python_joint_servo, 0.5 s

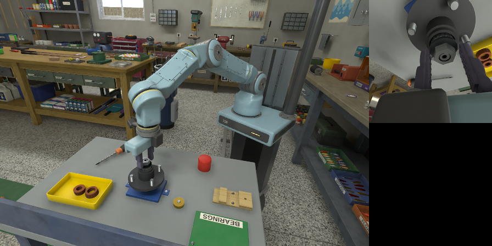R joints 4 62 20 52 -43 81 -113, 748 46 124, 1 -1 -100, 97 24 1, 37. Torso joints 577. Camera 1024 470 505, -63 -63 -46, -72 70 3
arm.servo_j([0.066, 1.082, 0.352, 0.899, -0.749, 1.416, -1.981])
arm.gripper.move(0.037)
torso.move(0.577)

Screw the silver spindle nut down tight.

arm.servo_j([0.174, 1.175, 0.695, 0.815, -1.125, 1.556, -2.704])
arm.gripper.move(0.001)
